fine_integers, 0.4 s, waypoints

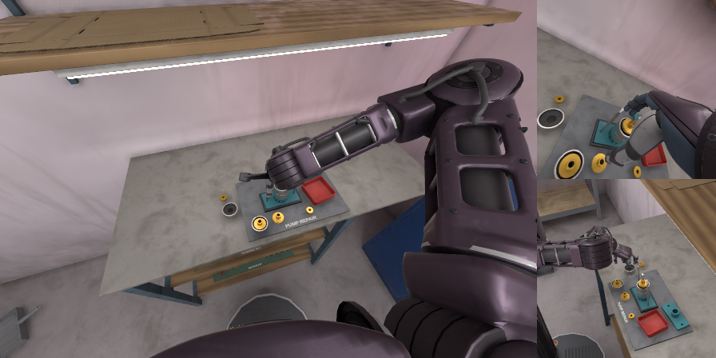R 437 -50 1104, 2 14 -99, 99 -15 0, 68, tips 12 -1 104, 20 79 105, 5 79 106, -8 33 56, -18 32 50. Base. Head -7 52. Camera 126 -12 1521, 62 -7 -78, -12 -99 0
43736,-5018,110446,-23096,-19825,-1583,6770,1246,-99,10406,1971,7911,10533,526,7949,10555,-795,3349,5560,-1773,3244,5006,0,0,0,-1220,9005

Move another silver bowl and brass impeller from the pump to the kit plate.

49245,-9759,109434,-26125,-14022,-4127,6760,1236,-139,10405,1965,7895,10535,526,7987,10543,-796,3353,5493,-1726,3240,4989,-4,-1,-2,-1216,9006
